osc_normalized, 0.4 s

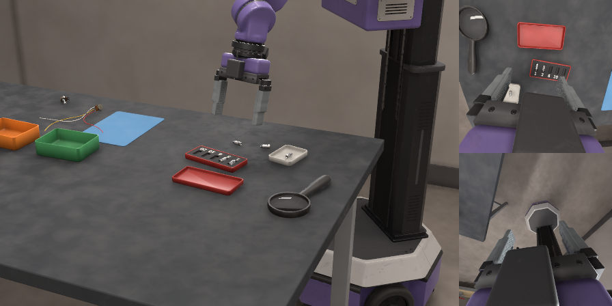R 422 39 309, 0 0 -100, 0 -100 0, 94. L 589 533 124, 20 16 -97, 64 -77 1, 94. Camera 943 1837 628, -23 -89 -40, -97 25 0

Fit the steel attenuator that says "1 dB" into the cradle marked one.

[0.000, 0.000, 0.000, 0.000, 0.000, 0.000, -1.00, -0.016, -0.003, 0.032, 0.008, -0.002, 0.002, -1.00]
